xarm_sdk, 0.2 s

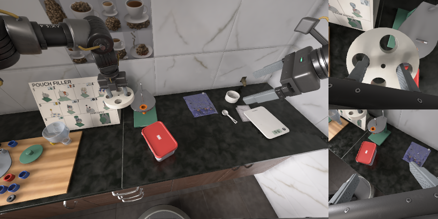R 427 -261 466, 41 49 -77, 83 -55 9, 110. L 606 208 269, 7 2 -100, 17 -99 0, 58. Base. Camera 129 -2 708, 66 -1 -75, -1 -100 0
right.set_servo_cartesian([427.5, -260.9, 465.8, 173.1, -39.4, 61.0])
right.set_gripper_position(850)
left.set_servo_cartesian([606.4, 207.5, 268.8, -179.8, -4.3, 9.8])
left.set_gripper_position(449)
base.move(0.0, 0.0, 0.0)

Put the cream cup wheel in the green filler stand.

right.set_servo_cartesian([427.2, -260.8, 466.0, 173.1, -39.3, 61.0])
left.set_servo_cartesian([606.2, 207.7, 269.6, -179.8, -4.3, 9.8])
left.set_gripper_position(154)
base.move(0.0, 0.0, -1.0)
